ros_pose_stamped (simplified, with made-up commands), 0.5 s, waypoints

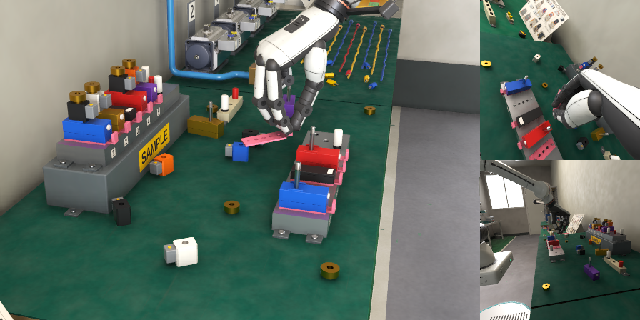R 541 149 126, -1 -1 -100, 80 60 -1, 0, tips 22 56 175, 33 76 177, 9 75 177, -15 61 79, -31 60 72. Base. Camera 350 1157 517, 24 -88 -41, -96 -27 2
pose: {position: {x: 0.5410, y: 0.1489, z: 0.1262}, orientation: {x: -0.448, y: -0.894, z: 0.005, w: 0.004}}
gripper: {position: 0.0000}
thumb: {thumb_x: 0.0215, thumb_y: 0.0558, thumb_z: 0.1752}
index: {index_x: 0.0334, index_y: 0.0762, index_z: 0.1774}
middle: {middle_x: 0.0087, middle_y: 0.0746, middle_z: 0.1771}
ring: {ring_x: -0.0145, ring_y: 0.0612, ring_z: 0.0792}
little: {little_x: -0.0314, little_y: 0.0597, little_z: 0.0723}
base: {forward: 0.0000, left: 0.0000, turn_left: 0.000}

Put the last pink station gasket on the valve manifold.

pose: {position: {x: 0.4581, y: 0.2054, z: 0.1203}, orientation: {x: -0.656, y: -0.754, z: 0.005, w: 0.003}}
thumb: {thumb_x: 0.0225, thumb_y: 0.0685, thumb_z: 0.1710}
index: {index_x: 0.0325, index_y: 0.0701, index_z: 0.1748}
middle: {middle_x: 0.0081, middle_y: 0.0678, middle_z: 0.1735}
ring: {ring_x: -0.0149, ring_y: 0.0617, ring_z: 0.0788}
little: {little_x: -0.0305, little_y: 0.0591, little_z: 0.0729}
base: {forward: 0.0001, left: 0.0000, turn_left: 0.000}
